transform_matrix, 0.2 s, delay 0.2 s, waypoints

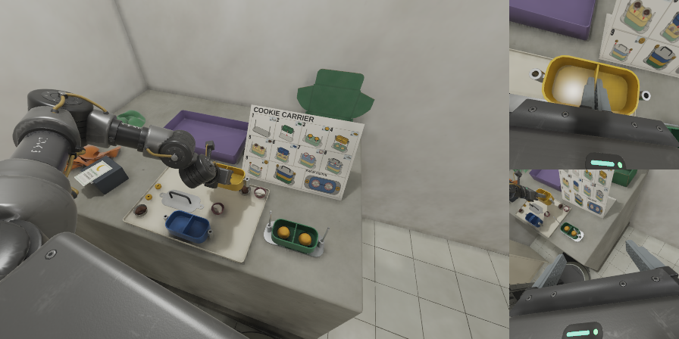R 434 -313 426, 45 55 -71, 77 -63 0, 110. L 550 357 126, 65 8 -76, 12 -99 0, 2. Base. Camera 123 34 709, 62 29 -73, 43 -90 0
right matrix: 0.449 0.774 0.447 0.434 0.546 -0.633 0.548 -0.313 0.707 -0.002 -0.707 0.426; gripper: 0.110
left matrix: 0.752 0.119 0.648 0.550 0.090 -0.993 0.078 0.357 0.653 0.000 -0.757 0.126; gripper: 0.002
base: 0.000 0.000 0.000

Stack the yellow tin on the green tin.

right matrix: 0.448 0.774 0.447 0.433 0.546 -0.633 0.549 -0.313 0.708 -0.001 -0.706 0.427
left matrix: 0.756 0.105 0.647 0.538 0.080 -0.995 0.067 0.301 0.650 0.001 -0.760 0.144; gripper: 0.000
